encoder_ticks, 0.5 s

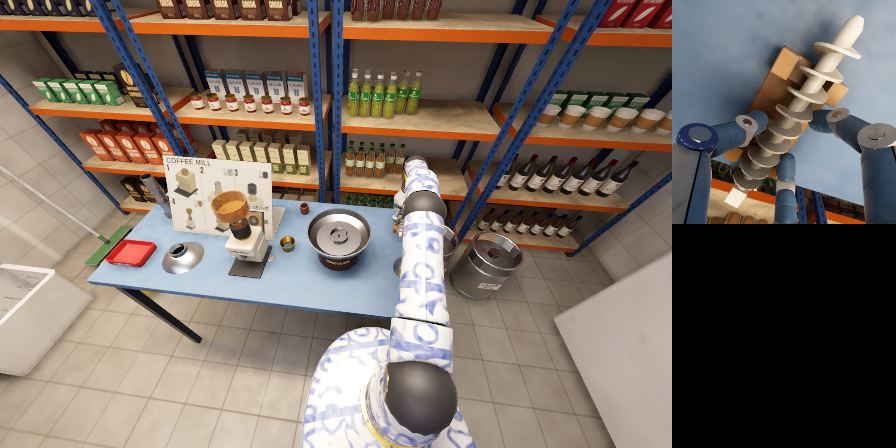R joints 19 70 -4 42 3 68 -90, 661 -230 34, 0 -1 -100, 37 93 -1, 41, tips 0 -24 148, 25 17 147, -25 17 147. Torso joints 530. Base. Camera 18 139 753, 67 -10 -74, -14 -99 0
2268,2843,2002,2526,2087,2823,1020,41,0,-24,148,25,17,147,-25,17,147,530,0,0,2048

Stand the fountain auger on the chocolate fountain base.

2268,2829,2003,2527,2087,2835,1021,25,0,-8,141,20,7,144,-20,7,144,530,0,0,2048
